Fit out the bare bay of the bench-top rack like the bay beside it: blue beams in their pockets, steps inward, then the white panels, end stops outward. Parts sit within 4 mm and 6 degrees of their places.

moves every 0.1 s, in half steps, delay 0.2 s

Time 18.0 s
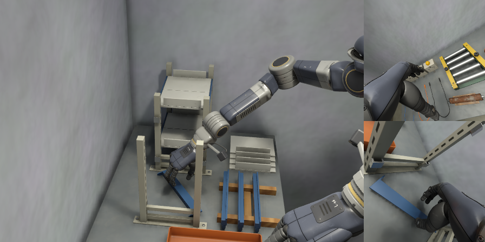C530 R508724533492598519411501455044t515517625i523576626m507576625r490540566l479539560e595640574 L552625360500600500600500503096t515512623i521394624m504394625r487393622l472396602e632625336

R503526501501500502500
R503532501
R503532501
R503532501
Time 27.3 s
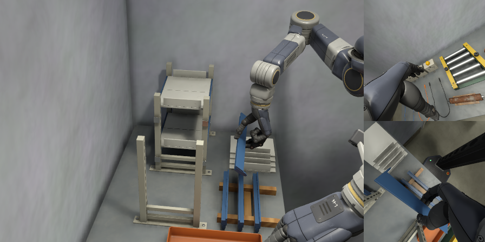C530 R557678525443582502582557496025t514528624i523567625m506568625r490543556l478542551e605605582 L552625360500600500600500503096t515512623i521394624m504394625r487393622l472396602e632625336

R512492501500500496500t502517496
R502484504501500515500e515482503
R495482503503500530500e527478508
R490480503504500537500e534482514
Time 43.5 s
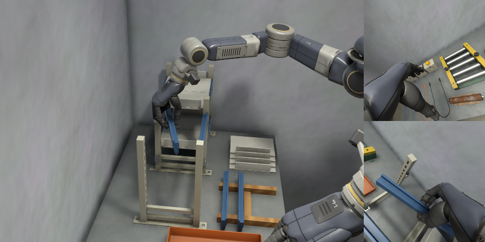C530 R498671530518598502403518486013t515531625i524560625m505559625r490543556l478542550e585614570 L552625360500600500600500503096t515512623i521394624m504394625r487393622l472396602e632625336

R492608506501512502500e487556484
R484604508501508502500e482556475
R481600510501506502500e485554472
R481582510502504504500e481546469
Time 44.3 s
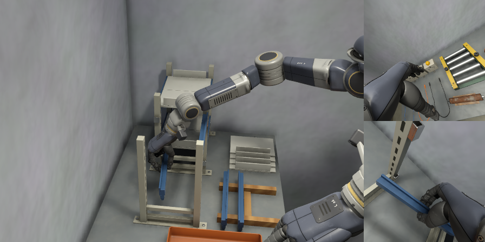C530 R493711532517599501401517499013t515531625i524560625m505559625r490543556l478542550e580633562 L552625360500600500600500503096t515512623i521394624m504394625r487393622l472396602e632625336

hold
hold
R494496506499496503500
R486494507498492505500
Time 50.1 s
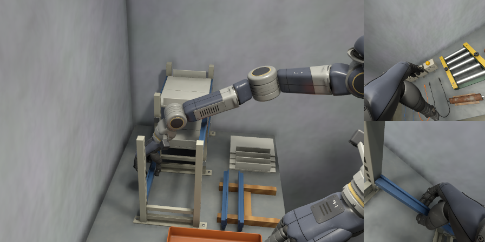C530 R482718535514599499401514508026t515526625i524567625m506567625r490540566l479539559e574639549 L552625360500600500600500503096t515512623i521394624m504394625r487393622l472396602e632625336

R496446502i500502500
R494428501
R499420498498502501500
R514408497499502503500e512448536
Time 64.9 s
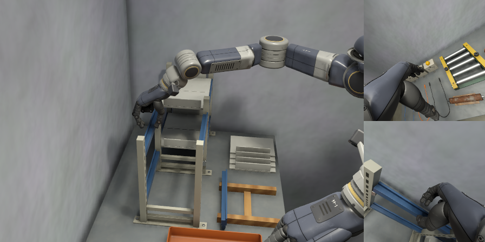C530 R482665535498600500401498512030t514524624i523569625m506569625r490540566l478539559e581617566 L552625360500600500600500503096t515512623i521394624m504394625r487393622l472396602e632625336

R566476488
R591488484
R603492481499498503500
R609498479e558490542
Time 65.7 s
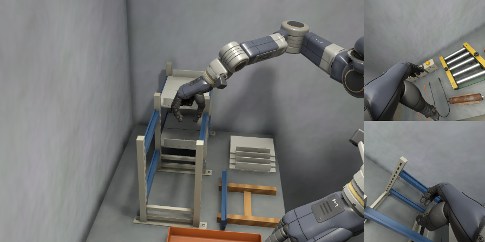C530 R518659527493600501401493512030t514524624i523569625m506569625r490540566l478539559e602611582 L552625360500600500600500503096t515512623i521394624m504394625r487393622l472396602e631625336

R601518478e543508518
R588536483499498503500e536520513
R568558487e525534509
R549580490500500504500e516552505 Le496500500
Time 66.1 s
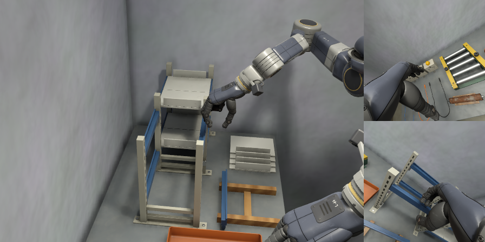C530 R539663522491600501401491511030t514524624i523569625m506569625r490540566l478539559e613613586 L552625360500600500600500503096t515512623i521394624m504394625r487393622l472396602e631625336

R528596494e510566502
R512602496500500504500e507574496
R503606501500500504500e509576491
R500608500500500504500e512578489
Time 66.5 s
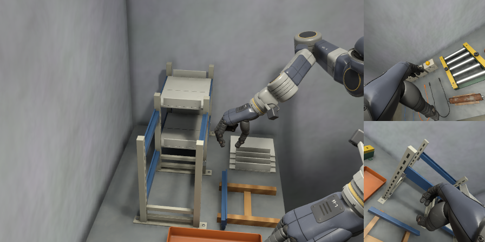C530 R546683520488599501401488511030t514524624i523569625m506569625r490540566l478539559e616626587 L552625360500600500600500503096t515512623i521394624m504394625r487393622l472396602e631625336

R498606501501500506500e512574485
R498606501e515572481
R498596501502498504500e515562481
R500578500502498504500e511548483
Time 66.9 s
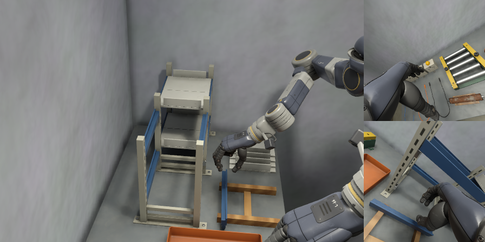C530 R545707520485599501402485511030t514524624i523569625m506569625r490540566l478539559e619642583 L552625360500600500600500503096t515512623i521394624m504394625r487393622l472396602e631625336

R501550502e507530487
R501520502e503514494
Re502504499
hold
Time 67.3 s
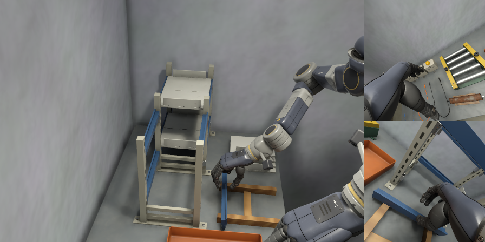C530 R545719520483599502402483510030t514524624i523569625m506569625r490540566l478539559e621650581 L552625360500600500600500503096t515512623i521394624m504394625r487393622l472396602e631625336

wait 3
R501498502
hold
hold
R501514502499500503500
R502528504e503514494
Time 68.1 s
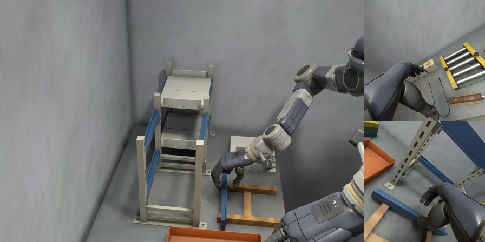C530 R544718520483599502402483510030t514524624i523569625m506569625r490540566l478539559e621650581 L552625360500600500600500503096t515512623i521394624m504394625r487393622l472396602e631625336

R502534504
R501532502
R501532502
R503530501t501504500i500496500m500496500
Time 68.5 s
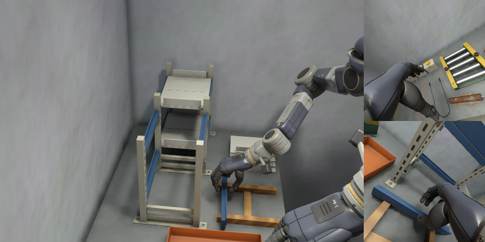C530 R544724521482598502402482510030t514524624i523569625m506569625r490540566l478539559e622653579 L552625360500600500600500503096t515512623i521394624m504394625r487393622l472396602e631625336

R503520501t501505500i500495500m500495500
R503510501t500505500i500495500m500495500
Rt500504500i500495500m500495500
Rt500504500i500495500m500495500
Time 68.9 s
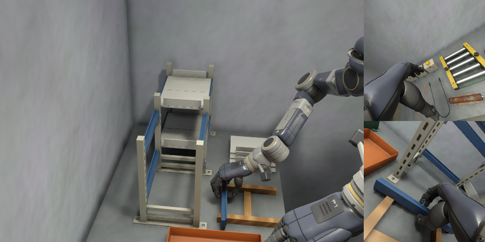C530 R544730521482598502402482510022t515528624i523565625m506565625r490540566l478539559e623656578 L552625360500600500600500503096t515512623i521394624m504394625r487393622l472396602e631625336

Rt500499500i500495500m500495500
Ri500494500m500499500
Rt501506499i500497499m500497499
Rt501515496i499497498m500496497r500500497l501500498
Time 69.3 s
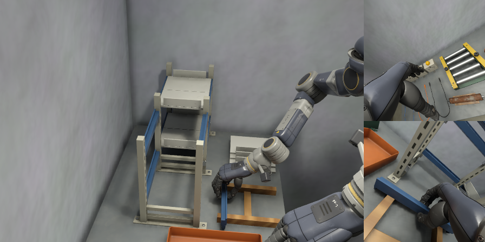C530 R544730521482598502402482510016t515529625i524560626m506560626r490540566l478539559e623656578 L552625360500600500600500503096t515512623i521394624m504394625r487393622l472396602e631625336

Rt502520494i499495497m500493496
Ri499493497r500500497l501501497
R502494499i499492498m499491497r500500497
R502476499r500500497l500500498
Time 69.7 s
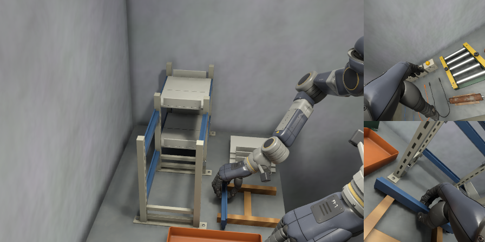C530 R544730521482598502402482510013t515532624i524560625m507560625r490540563l479539557e623656578 L552625360500600500600500503096t515512623i521394624m504394625r487393622l472396602e631625336

R501456502r500500497l500500498e490474512
R497442504e486462516
R494436506500498500500i498492497r500501497l500501498
R482442514499492498500
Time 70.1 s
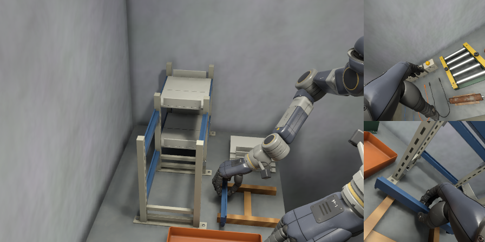C530 R544724521482598502402482510013t515532624i524560626m506560625r490540560l479540555e621651580 L552625360500600500600500503096t515512623i521394624m504394625r487393622l472396602e631625336

R470454525498488496500
R463470529499488498500r500501498l500501498
R465482528501488497500
R479490516
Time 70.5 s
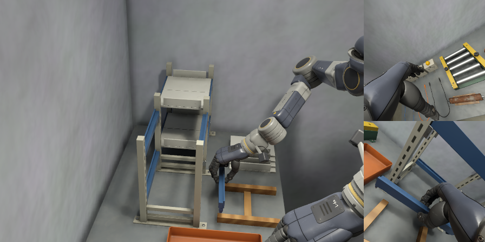C530 R539713525484599500401484504013t515531624i523560625m506559625r490541558l478541553e618639584 L552625360500600500600500503096t515512623i521394624m504394625r487393622l472396602e631625336

R494496506500498500500r499502499
hold
hold
hold
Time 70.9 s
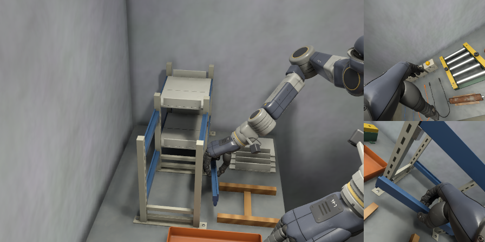C530 R535711527485599500401485499013t515531624i523560625m506559625r490542556l478542551e616635585 L552625360500600500600500503096t515512623i521394624m504394625r487393622l472396602e631625336

R503498501
R503498501
hold
R504498500
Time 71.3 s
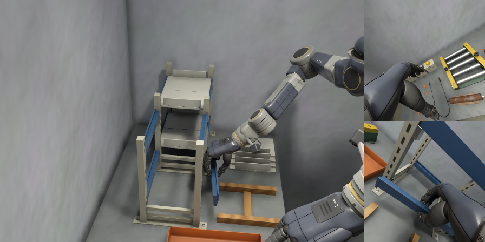C530 R535711527485599500401485499013t515531624i523560625m506559625r490543556l478542551e616635585 L552625360500600500600500503096t515512623i521394624m504394625r487393622l472396602e631625336

hold
hold
Rt500517495m500493497
R498500501500496500500
R489500501502492499500
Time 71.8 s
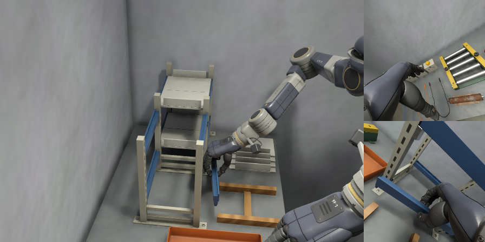C530 R535711527485599500401485500013t515531624i523560625m506559625r490543556l478542551e616636585 L552625360500600500600500503096t515512623i521394624m504394625r487393622l472396602e631625336

R479500502502494499500
R471500504e467482493
R470500507500502500500e471488493
R475498509500506500500e480500492
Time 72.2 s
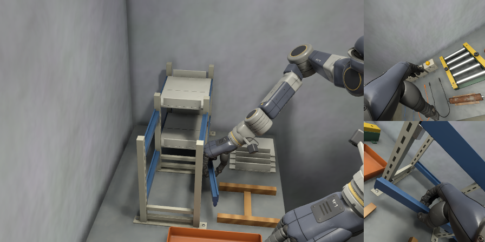C530 R531712528485599500401485496013t515531624i523560625m506560625r490543556l478542551e611633584 L552625360500600500600500503096t515512623i521394624m504394625r487393622l472396602e631625336

R483498507500510500500e487508493
R488500507500512500500e486510491
R490500503500514500500e489514492
R491500500501514502500e489516492
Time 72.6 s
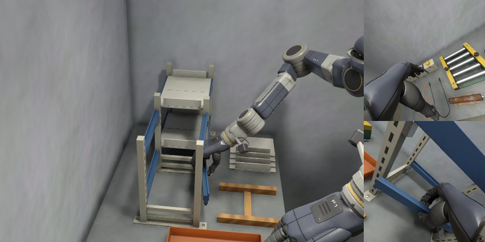C530 R526712529486599501401486502013t515531624i523560625m506560625r490543556l478542551e608633583 L552625360500600500600500503096t515512623i521394624m504394625r487393622l472396602e631625336

R495500498501510502500
hold
R501498502
hold
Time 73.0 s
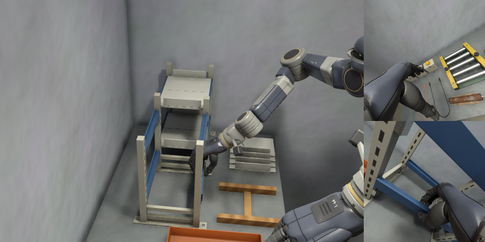C530 R524713529486599502401485509013t514531624i523560625m506560625r490543556l478542551e606636581 L552625360500600500600500503096t515512623i521394624m504394625r487393622l472396602e631625336

hold
R503496501499502498500
R503494501498506496500
R502496499
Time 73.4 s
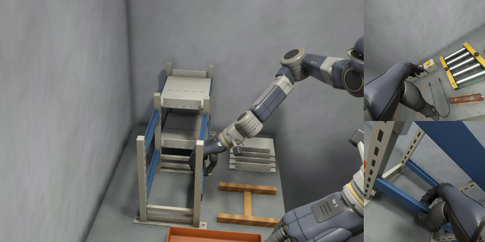C530 R524712529486599502401486510013t514531624i523560625m506560625r490543556l478542551e606636581 L552625360500600500600500503096t515512623i521394624m504394625r487393622l472396602e631625336

R502502499
R503506501500502500500
R503508501
R503510501
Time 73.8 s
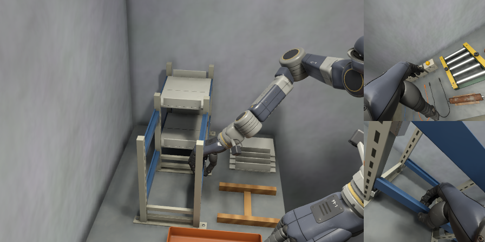C530 R524713529487599502402487512013t514531624i523560625m506560625r490543556l478542551e606636581 L552625360500600500600500503096t515512623i521394624m504394625r487393622l472396602e631625336

R503510501
R501510502
R501510502t502517494
R502508499
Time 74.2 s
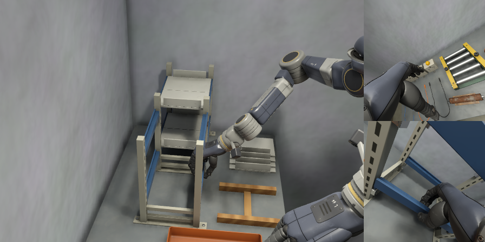C530 R524716530487599502402487513013t514531624i523560625m506560625r490543556l478542551e606638580 L552625360500600500600500503096t515512623i521394624m504394625r487393622l472396602e631625336

R503508501
R503508501
R503506501
R503504501
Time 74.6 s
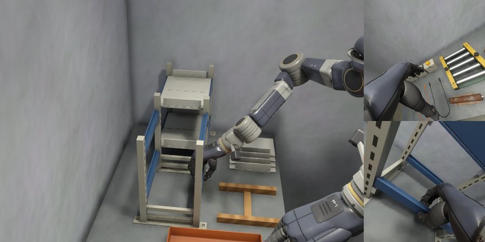C530 R524718530487599502402487513013t515531624i523560625m506560625r490543556l478542551e606640580 L552625360500600500600500503096t515512623i521394624m504394625r487393622l472396602e631625336

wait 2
Rt501509498i500496499m500496498
Rt500500501i500499500m500499500
Rt500499500i500502500m500501500
Rt500498500i500503500m500503500
Rt500497499i500504500m500504500
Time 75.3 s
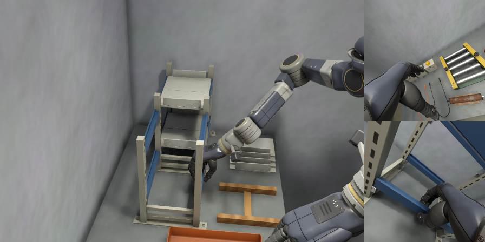C530 R524718530487599502402487513016t515530625i523560625m506560626r490543556l478542551e606641580 L552625360500600500600500503096t515512623i521394624m504394625r487393622l472396602e631625336

Rt500496500i500505500m500506500r500499502l500499501
Rt500498500i500504500r501497503l500500503
Rr500498506l500499504
Rr500499504
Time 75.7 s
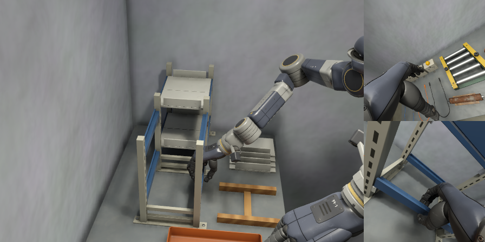C530 R524719530487599502402487513025t515526624i523566625m506566625r490541557l478541552e606641580 L552625360500600500600500503096t515512623i521394624m504394625r487393622l472396602e631625336

Ri500501500l501497504
Rr500500502l501498503
Rr500500502l501499503
Rr500500502
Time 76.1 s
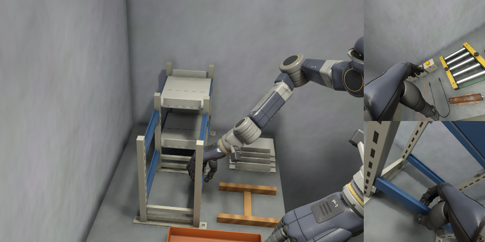C530 R524719530487599502402487513026t515526624i523567625m506567625r490540562l478539558e606641580 L552625360500600500600500503096t515512623i521394624m504394625r487393622l472396602e631625336

Rr500500502l500500502
Rr500500502
R504488500499500507500r500500502
R509470500500498518500
R518458500501498524500e545514512
R527458499501498524500e551516511
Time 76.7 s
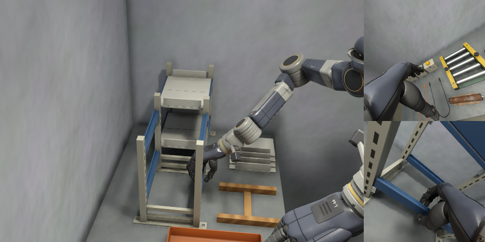C530 R525717529484599502402483512026t515526624i523567625m506567625r490540566l478539560e610642581 L552625360500600500600500503096t515512623i521394624m504394625r487393622l472396602e631625336

R542468498500496518500
R561480499499490512500
R569488506500482504500t500502500i500499500m500499500
R567490519502472499500t501507499i500497499m500497499r500500499l501500499e565442529
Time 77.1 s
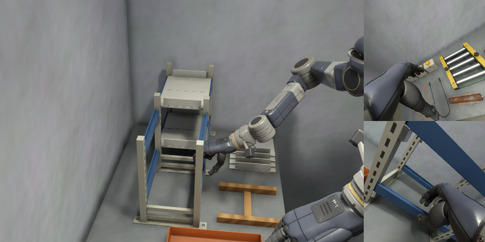C530 R531709529469595502406469509026t515526624i524567625m506567625r490540566l478539560e624645584 L552625360500600500600500503096t515512623i521394624m504394625r487393622l472396602e631625336

R555488527501466493500t500503500i500497500m500496500r500500501l501500500e543412529
R540488533499464489500t500503499m500498499r500501500e522398525
R529490537501464488500t501508498i500496499m500496499r500500498l500501498
R524490537502466487500t501500500i500499500m500499500r500499500l500501500
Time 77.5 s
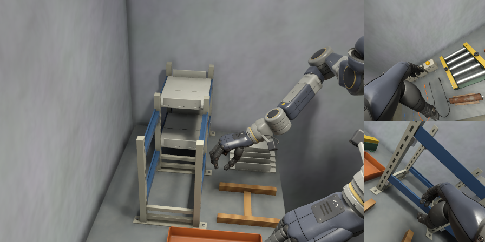C530 R544706533470595496405470489019t515531624i524565625m506564625r490540566l479539560e635629589 L552625360500600500600500503096t515512623i521394624m504394625r487393622l472396602e631625336

R523488535503466489500t500504499i500498499m500497499r500500499l500500499
R522488533505464488500t499496502i500500501m500500501r500500501l500500501
R525490534505464488500t500502500i500499500m500499500
R524490533506464490500t500497501i500500501m500501501l500500501
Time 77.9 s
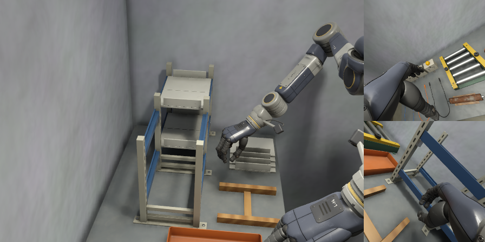C530 R550704541480598492409479464012t516534623i523562625m506561624r490540565l479539559e633610590 L552625360500600500600500503096t515512623i521394624m504394625r487393622l472396602e631625336

R524490533506464490500
R525490534506464490500
R524490537507464492500
R527494538507466492500
